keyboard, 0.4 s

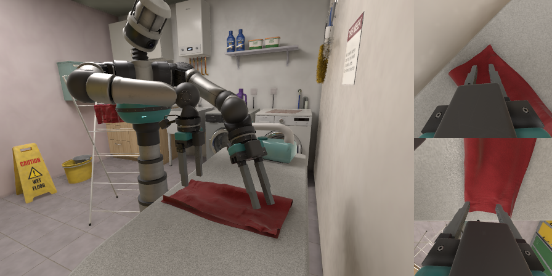R -50 250 547, 2 100 0, -51 0 -86, 62. L 117 256 416, 21 85 -49, -92 0 -40, 27. Camera 1174, -1 24 97, 100 3 0

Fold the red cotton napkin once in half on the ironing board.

R> a22 r56 s37 L> r51 s3 z13
